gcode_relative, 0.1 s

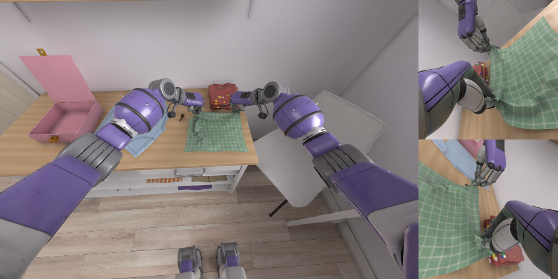R 647 -175 833, 32 0 -95, 51 84 17, 0, tips 15 37 125, 21 49 125, 6 52 126, -12 48 122. L 652 13 834, 32 0 -95, -24 97 -8, 0, tips 15 -41 123, 22 -51 126, 5 -48 124, -13 -47 122. Base. Head -5 55. Camera 156 -6 1308, 57 -5 -82, -9 -100 0

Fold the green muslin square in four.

T1 G91 G1 X-6.4 Y0.3 Z1.1 A0.1 B1.1 C0.2 S0.2
T2 G91 G1 X-5.8 Y-0.1 Z1.3 A-0.2 B1.0 C0.0 S0.0
